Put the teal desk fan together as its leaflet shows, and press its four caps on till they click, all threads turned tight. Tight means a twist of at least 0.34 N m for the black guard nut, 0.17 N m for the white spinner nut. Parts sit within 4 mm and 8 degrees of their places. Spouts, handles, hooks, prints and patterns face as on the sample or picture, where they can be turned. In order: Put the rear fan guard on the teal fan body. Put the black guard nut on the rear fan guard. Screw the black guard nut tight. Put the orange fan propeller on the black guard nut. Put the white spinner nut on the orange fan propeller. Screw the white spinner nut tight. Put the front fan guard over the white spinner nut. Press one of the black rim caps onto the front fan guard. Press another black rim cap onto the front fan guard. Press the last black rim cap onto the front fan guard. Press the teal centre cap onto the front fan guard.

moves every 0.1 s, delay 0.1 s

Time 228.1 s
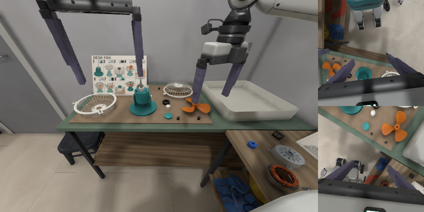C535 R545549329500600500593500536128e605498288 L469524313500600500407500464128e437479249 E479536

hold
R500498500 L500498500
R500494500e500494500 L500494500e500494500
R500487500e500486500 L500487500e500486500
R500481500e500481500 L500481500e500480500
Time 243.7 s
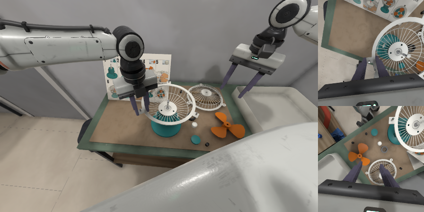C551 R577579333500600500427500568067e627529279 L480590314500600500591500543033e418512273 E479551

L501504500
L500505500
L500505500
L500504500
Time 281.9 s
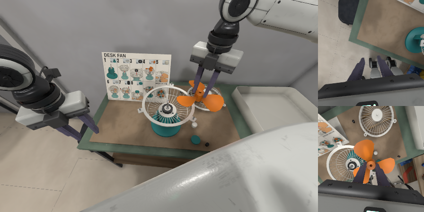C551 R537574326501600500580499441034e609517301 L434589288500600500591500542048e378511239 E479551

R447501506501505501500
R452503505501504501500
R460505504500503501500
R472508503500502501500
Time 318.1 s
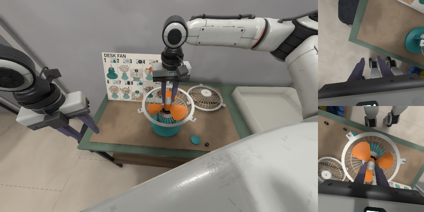C550 R509588329500600500400500491030e583521318 L434590288500600500591500542048e378511239 E479551

R499502500500534500500
R499502500500534500500
R499502500501534500500
R499502500501533500500
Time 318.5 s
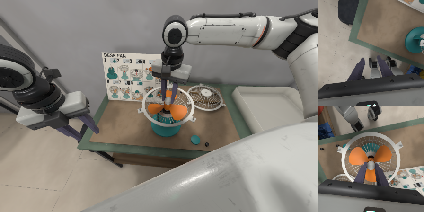C550 R509588329500600500411500546030e583520318 L434590288500600500591500542048e378511239 E479551

R499502500500533500500
R499502500500534501500e501497499
R499502500500534501500
R499502500500534500500
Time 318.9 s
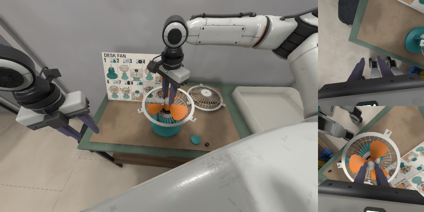C550 R509588329500600500444500583030e583519318 L434590288500600500591500542048e378511239 E479551

R499502500501534500500
R499503500501534500500
R499503500501534500500e499497500
R499503500501534500500
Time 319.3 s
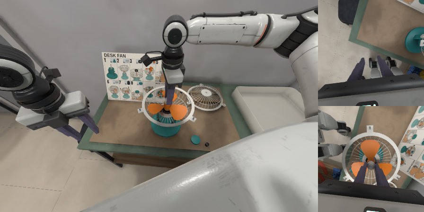C551 R509588329500600500491500600030e583519318 L434590288500600500591500542048e378511239 E479551

R499503500501533500500
R499503501501533500500e500496499
R499503501501534500500
R499503501501534500500
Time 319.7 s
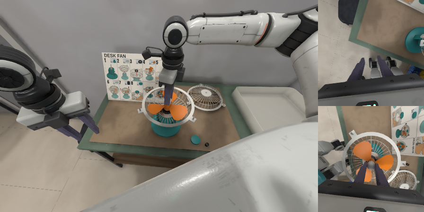C550 R509588329500600500540500592030e583517317 L434590288500600500591500542048e378511239 E479551

R499503501501534500500
R499503501501534500500
R499503501501534500500
R499503501501534500500e497495500
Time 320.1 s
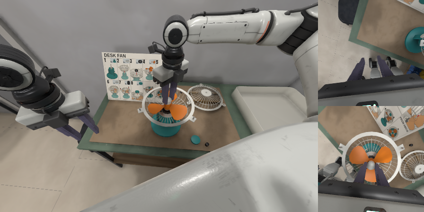C550 R509588329500600500576500566030e583517317 L434589288500600500591500542048e378511239 E479551

R499503501500534499500
R499503501500534499500
R499503501501534499500
R499503501500534499500
